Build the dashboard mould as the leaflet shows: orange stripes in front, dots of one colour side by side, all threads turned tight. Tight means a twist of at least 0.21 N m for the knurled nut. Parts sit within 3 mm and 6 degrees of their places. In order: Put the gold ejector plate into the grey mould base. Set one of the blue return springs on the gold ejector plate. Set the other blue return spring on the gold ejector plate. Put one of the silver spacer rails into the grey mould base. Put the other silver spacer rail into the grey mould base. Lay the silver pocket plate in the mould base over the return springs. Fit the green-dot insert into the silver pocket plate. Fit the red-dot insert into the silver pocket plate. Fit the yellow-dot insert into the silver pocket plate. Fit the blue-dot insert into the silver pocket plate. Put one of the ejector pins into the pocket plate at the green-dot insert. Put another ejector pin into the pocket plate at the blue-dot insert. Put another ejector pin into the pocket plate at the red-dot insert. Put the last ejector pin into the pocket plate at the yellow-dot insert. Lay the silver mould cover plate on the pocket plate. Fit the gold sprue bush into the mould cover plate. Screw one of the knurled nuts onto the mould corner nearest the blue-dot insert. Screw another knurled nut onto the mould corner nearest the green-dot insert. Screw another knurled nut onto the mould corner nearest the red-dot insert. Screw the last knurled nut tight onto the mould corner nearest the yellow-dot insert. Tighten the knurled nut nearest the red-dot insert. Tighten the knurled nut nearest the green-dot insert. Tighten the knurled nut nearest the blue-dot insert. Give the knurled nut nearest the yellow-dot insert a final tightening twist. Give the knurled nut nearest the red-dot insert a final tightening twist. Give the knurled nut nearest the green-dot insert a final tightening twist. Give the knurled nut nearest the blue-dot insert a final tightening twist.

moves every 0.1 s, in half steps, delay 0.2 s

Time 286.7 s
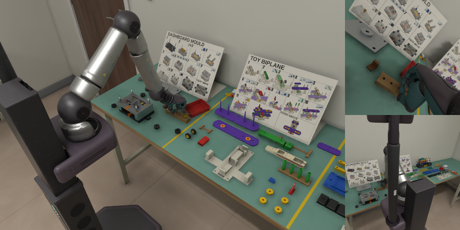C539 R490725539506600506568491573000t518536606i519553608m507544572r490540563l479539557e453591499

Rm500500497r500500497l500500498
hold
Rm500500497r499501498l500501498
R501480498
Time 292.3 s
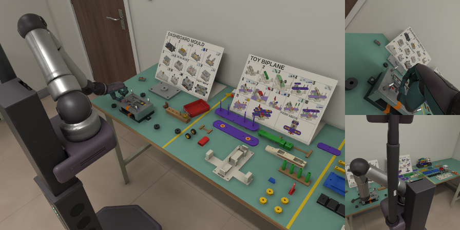C539 R423708554538592511561466572000t518536606i519553608m507544565r490542558l478541553e366588504

R514500498495500534500
R513500500496500532500
R513502500497500530500
hold
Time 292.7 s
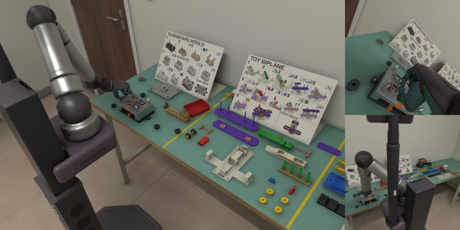C539 R424709554519598508566481572000t518536606i519553608m507544565r490542558l478541553e377581504

hold
hold
R500498497502500501500
hold
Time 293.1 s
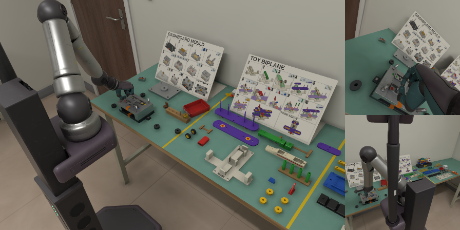C539 R425709554506600507568491572000t518536606i519553608m507544565r490542558l478541553e387578504

hold
hold
hold
hold
